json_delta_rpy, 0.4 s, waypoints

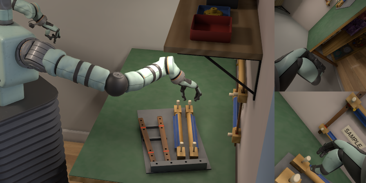R 596 -524 105, 6 -2 -100, 73 -68 6, 34, tips 13 16 104, 20 63 106, 5 63 105. L 393 290 157, 0 0 -100, -83 56 0, 0, tips 18 -37 68, 15 -39 104, 5 -37 63. Base. Camera -552 -1535 1084, 54 65 -53, 76 -64 -1

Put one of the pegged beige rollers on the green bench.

{"right": {"position": {"x": -80.3, "y": -85.5, "z": -5.7}, "rotation": {"roll": -16.8, "pitch": -15.7, "yaw": 2.0}, "grip": 0.43, "thumb": {"thumb_x": 0.1, "thumb_y": -0.4, "thumb_z": 0.0}, "index": {"index_x": 0.0, "index_y": 0.2, "index_z": 0.0}, "middle": {"middle_x": 0.0, "middle_y": 0.2, "middle_z": 0.0}}, "left": {"position": {"x": -0.6, "y": -0.6, "z": 0.6}, "rotation": {"roll": 0.1, "pitch": 0.0, "yaw": 0.0}, "thumb": {"thumb_x": 0.2, "thumb_y": -0.9, "thumb_z": 0.4}, "index": {"index_x": -0.3, "index_y": -1.2, "index_z": 0.3}, "middle": {"middle_x": -0.1, "middle_y": 0.3, "middle_z": 0.2}}}
